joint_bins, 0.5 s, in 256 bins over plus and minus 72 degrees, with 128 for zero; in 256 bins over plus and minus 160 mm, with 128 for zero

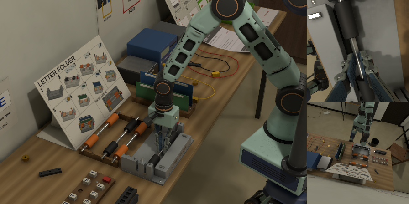R joints -25 35 6 120 -5 25 -72, 390 210 44, 0 2 -100, 96 28 0, 11. Torso joints 372. Base. Camera -442 1146 1150, 56 -59 -58, -73 -68 0

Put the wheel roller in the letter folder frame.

128 128 128 128 128 128 129 48 128 128 128 128
